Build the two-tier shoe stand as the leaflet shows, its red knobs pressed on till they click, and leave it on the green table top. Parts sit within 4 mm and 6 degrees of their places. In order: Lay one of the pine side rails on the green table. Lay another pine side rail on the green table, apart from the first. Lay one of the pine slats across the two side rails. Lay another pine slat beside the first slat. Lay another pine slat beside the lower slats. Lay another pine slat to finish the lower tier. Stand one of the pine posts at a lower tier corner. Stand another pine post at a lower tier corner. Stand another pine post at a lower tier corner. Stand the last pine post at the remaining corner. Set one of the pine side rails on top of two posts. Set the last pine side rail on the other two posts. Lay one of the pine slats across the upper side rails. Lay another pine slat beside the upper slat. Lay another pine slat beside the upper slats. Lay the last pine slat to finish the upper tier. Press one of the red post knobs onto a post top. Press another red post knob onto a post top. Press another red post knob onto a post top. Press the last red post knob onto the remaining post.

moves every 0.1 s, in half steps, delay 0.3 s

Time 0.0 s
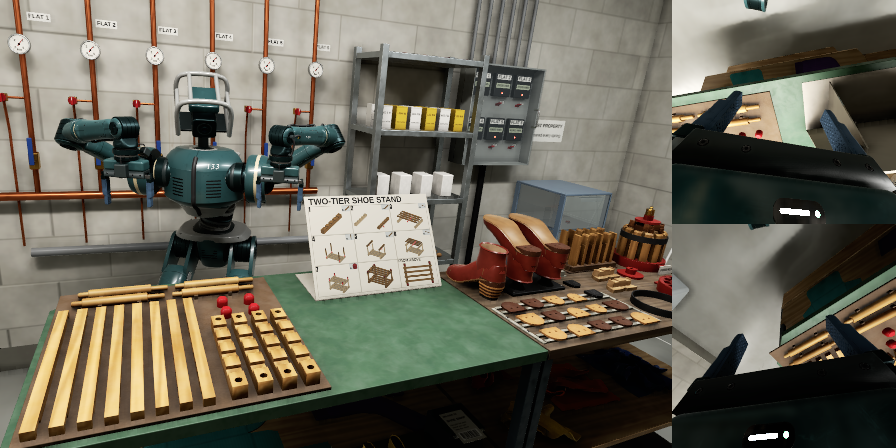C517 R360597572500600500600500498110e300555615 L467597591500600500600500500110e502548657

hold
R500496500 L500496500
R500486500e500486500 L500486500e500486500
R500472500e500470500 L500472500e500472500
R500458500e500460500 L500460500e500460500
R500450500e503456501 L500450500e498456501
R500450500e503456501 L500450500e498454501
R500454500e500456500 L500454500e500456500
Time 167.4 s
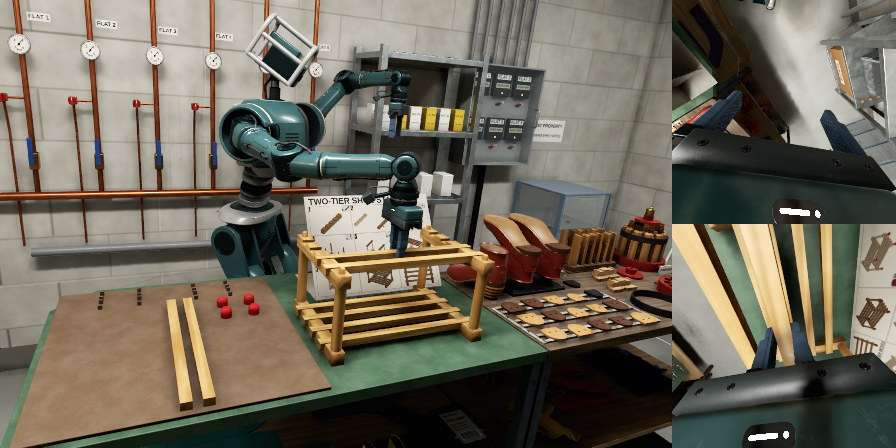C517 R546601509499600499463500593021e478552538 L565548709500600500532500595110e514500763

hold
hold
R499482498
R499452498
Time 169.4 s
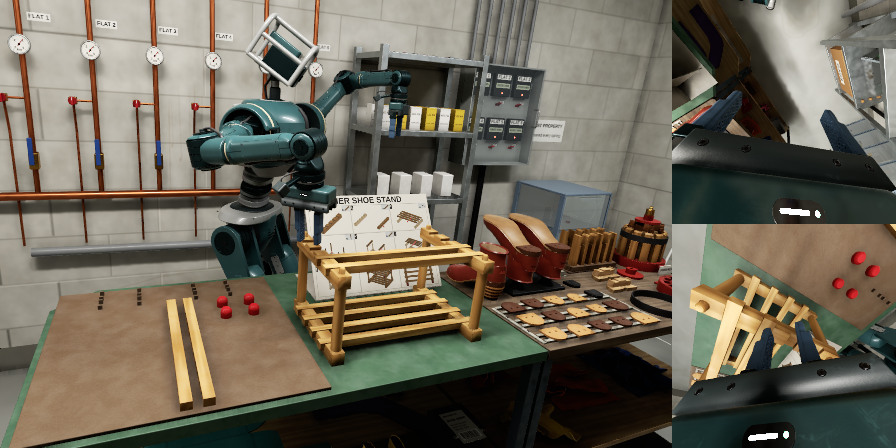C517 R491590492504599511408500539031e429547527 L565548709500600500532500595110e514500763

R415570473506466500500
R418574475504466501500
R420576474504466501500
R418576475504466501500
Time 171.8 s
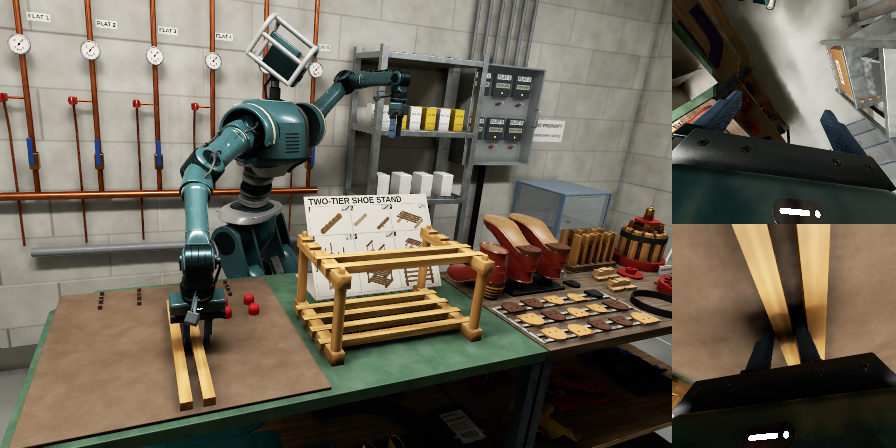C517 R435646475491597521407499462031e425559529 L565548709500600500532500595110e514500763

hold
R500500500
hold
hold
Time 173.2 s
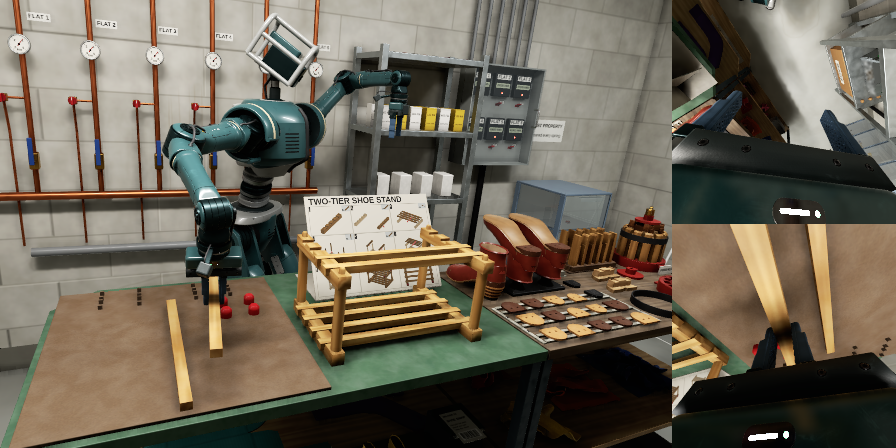C517 R445620479494597521403499477021e414544530 L565548709500600500532500595110e514500763

R570416534500530500500
R575420534502530499500
R582430536502534499500
R587442539502536499500
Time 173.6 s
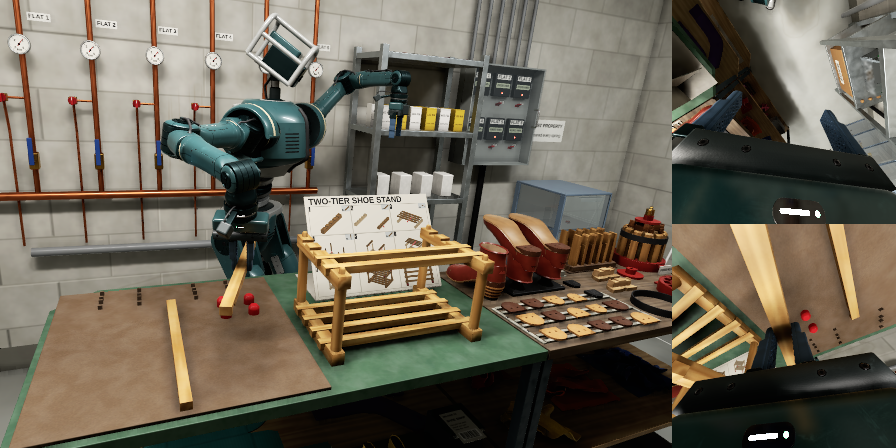C517 R459602486498598522400499498021e412541531 L565548709500600500532500595110e514500763

R592458541500538500500
R592472541500540500500
R594488541500540500500e541508491 Le500500500
R594498541501540497500
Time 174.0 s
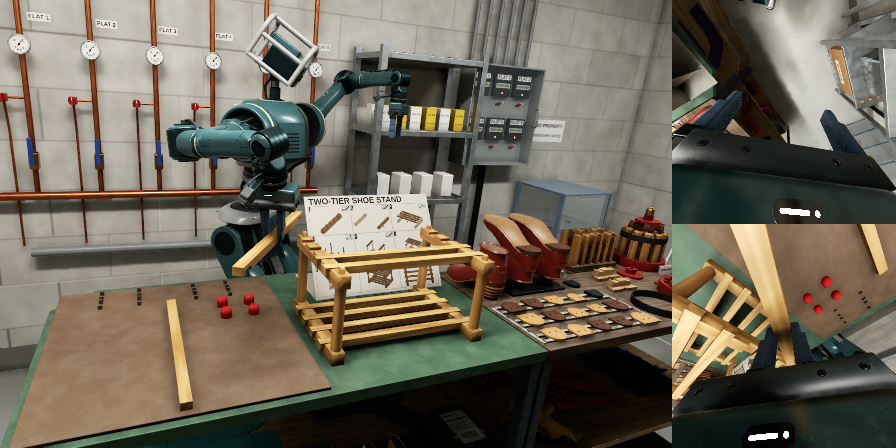C517 R476587493504598522402499522021e417543529 L565548709500600500532500595110e514500763

R594504541501538497500
R592508541500538500500
R592508541500540500500
R592506541500540500500
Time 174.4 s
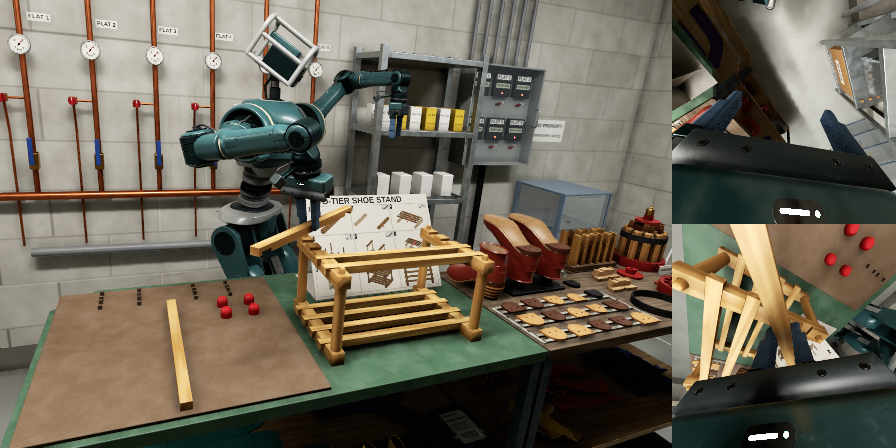C517 R495583502510598519413500549021e426545527 L565548709500600500532500595110e514500763

R589506540500538500500
R591506539500538500500
R591506539499540498500
R586508537499538498500
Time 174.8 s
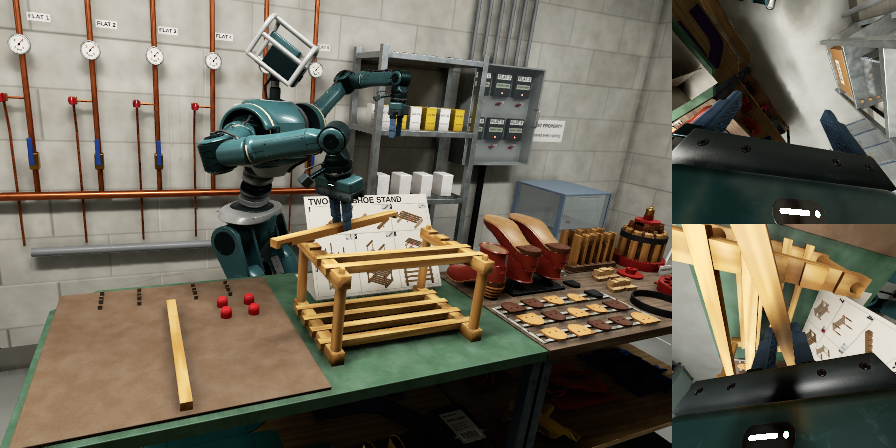C517 R515585511515598516430500571021e437548526 L565548709500600500532500595110e514500763

R571518531500532500500
R557530525500524500500
R534536514500514500500
R515534506
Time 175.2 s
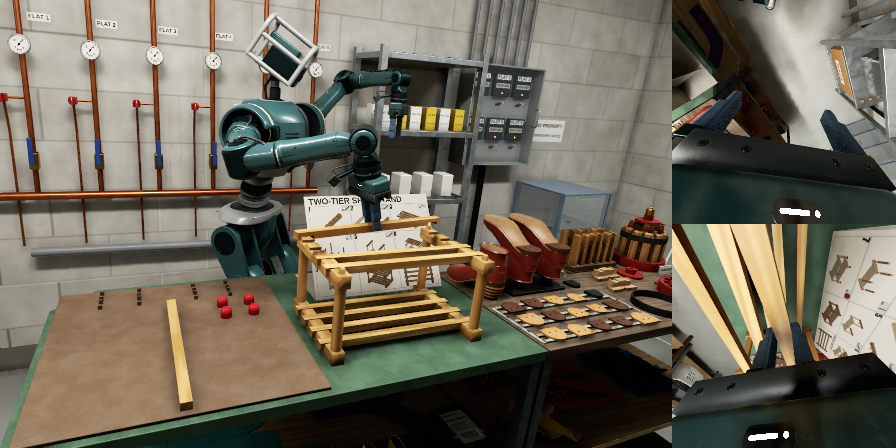C517 R533587519519598510452500588021e451551528 L565548709500600500532500595110e514500763

R503522501502502499500
R500510500
hold
R500500500
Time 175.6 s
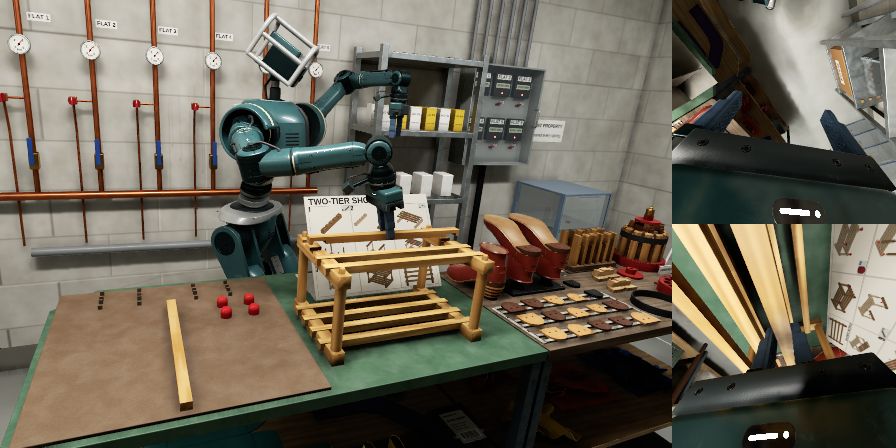C517 R541593522520598508463500593021e458553530 L565548709500600500533500595110e514500763

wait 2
R498512501
R498522501
R500528500
R500524500
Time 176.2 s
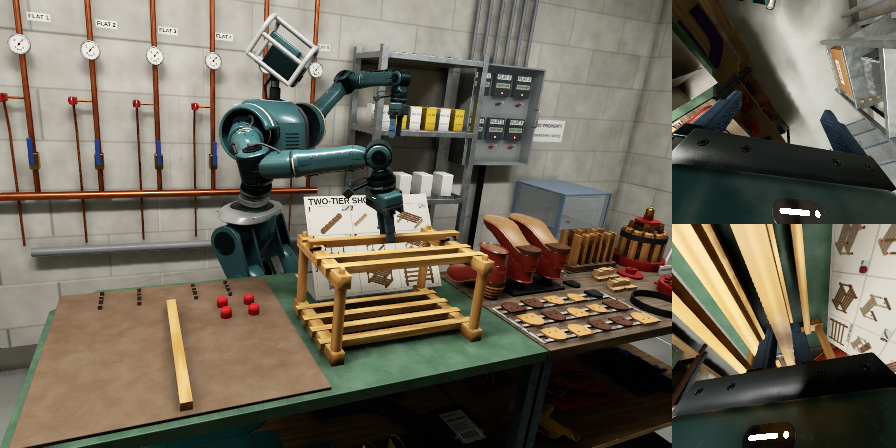C517 R542595522520598508463500593021e458554530 L565548709500600500532500595110e514500763

R500516500
hold
hold
hold
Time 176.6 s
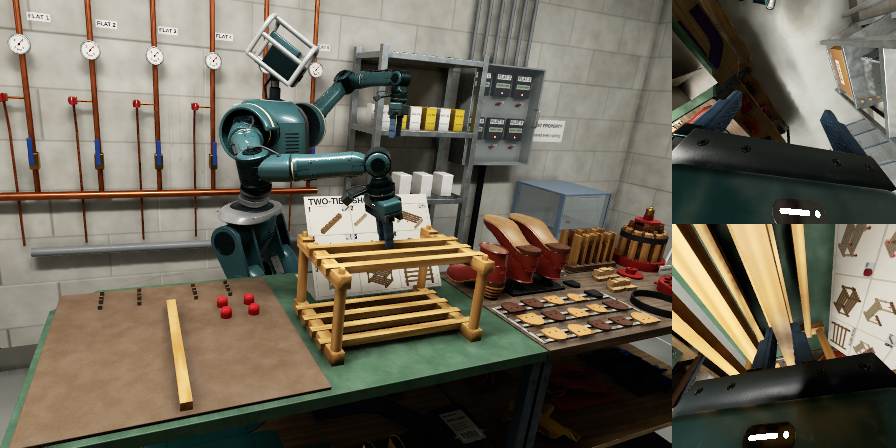C517 R541600522520598509463499593021e457556530 L565548709500600500532500595110e514500763

R500500500
hold
hold
hold
R500500500500500500513
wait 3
